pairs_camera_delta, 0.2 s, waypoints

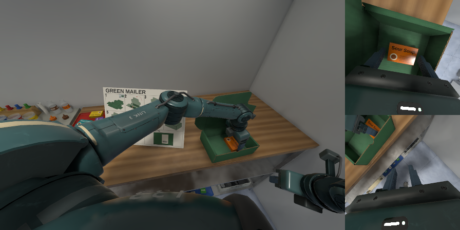R 348 216 377, 16 39 91, 93 26 -28, 32. L 322 133 617, 23 68 70, 23 66 -71, 88. Base. Head 28 42. Camera 555, 0 -74 -67

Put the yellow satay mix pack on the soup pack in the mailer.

R: position x=+0 y=+0 z=+0 | L: position x=-1 y=-32 z=-32 rotation rx=-0.1 ry=+0.0 rz=+0.1 grip=+5 | base forward=+0 left=+0 turn_left=+0.0 | head pan=-0.1 tilt=+0.0
